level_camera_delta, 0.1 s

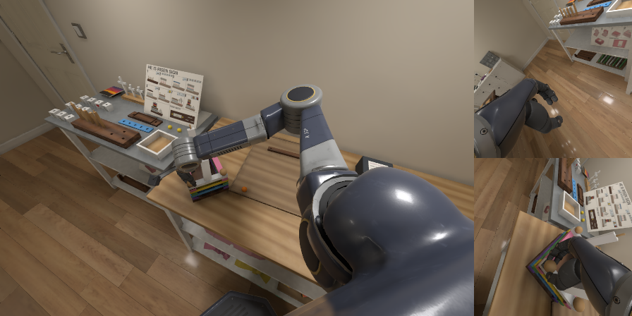R -171 536 391, 19 98 -2, -64 14 76, 20, tips 11 29 124, 25 65 125, 5 65 125, -10 43 56, -22 42 51. L -537 405 -21, 0 100 0, 70 0 -72, 32, tips 15 -23 124, 23 -70 125, 7 -70 125, -10 -40 66, -22 -39 59. Base. Head -34 46. Camera 655, 0 72 69, 100 0 0

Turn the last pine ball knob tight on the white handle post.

R500500500500501500503t500498500i500503500m500502500r499500500l501499501 L500500500500500500501t500500500m500500500r500500500l501500499 B500500500
